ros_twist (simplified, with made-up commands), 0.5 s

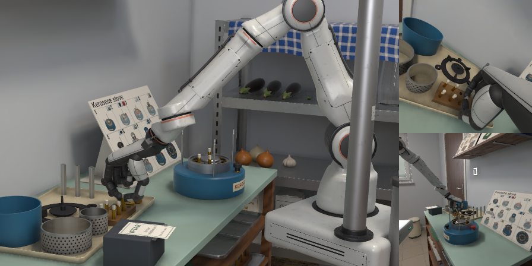R 532 357 46, 6 2 -100, 96 28 6, 0, tips 24 53 154, 26 78 156, 9 62 94, -14 58 84, -30 58 75. Base. Camera -789 1433 607, 68 -70 -21, -72 -70 2

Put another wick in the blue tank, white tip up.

twist: {linear: {x: 0.016, y: -0.106, z: 0.140}, angular: {x: 0.05, y: 0.10, z: -0.18}}
gripper: {position: 0.000}
thumb: {thumb_x: 0.000, thumb_y: 0.000, thumb_z: 0.000}
index: {index_x: 0.000, index_y: 0.000, index_z: 0.000}
middle: {middle_x: 0.000, middle_y: 0.004, middle_z: -0.005}
ring: {ring_x: 0.000, ring_y: 0.003, ring_z: -0.004}
little: {little_x: -0.001, little_y: 0.002, little_z: -0.004}
cmd_vel: {linear: {x: 0.000, y: 0.000}, angular: {z: 0.000}}
